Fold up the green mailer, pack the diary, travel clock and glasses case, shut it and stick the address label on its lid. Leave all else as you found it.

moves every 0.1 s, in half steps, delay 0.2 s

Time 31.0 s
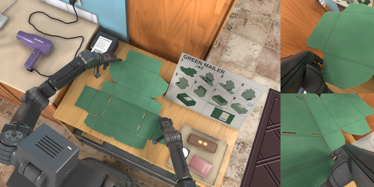C570 R530862333500600500483500599061t513488603i513588604m505536562r492534555l482533550e546798239 L466837411506599514411512456061t512510603i512411604m505463562r492466556l482467550e386800348

L451438426506548505500
Ri501505498 L450448418505548507500
L449464413505548507500
Rt501504501 L448476408504548508500
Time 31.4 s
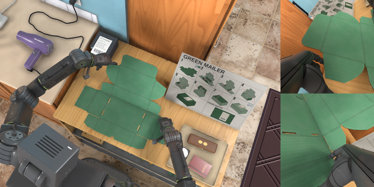C570 R530862333500600500483500599061t513488603i513588604m505536562r492534555l482533550e546798239 L460826401508598518403512479061t512510603i513411603m505463562r492466556l482467550e374797349

L446490407503548510500
Ri501505498 L449502406499548512500i501502501
L450516402496544512500
Ri501505498 L450526399491538511500i501503501
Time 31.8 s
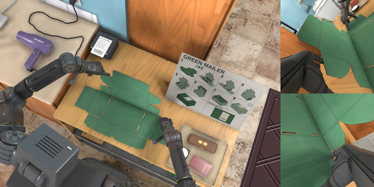C570 R530862333500600500483500599061t513488603i513588604m505536562r492534555l482533550e546798240 L451821387509598519400508506061t512510603i513410603m505463562r492466556l482467550e361795346

Rt501505502 L451540398491526508500i501504501
L454552400i500504501
L460558412i500504501
Rt501505502 L467556428i501505502
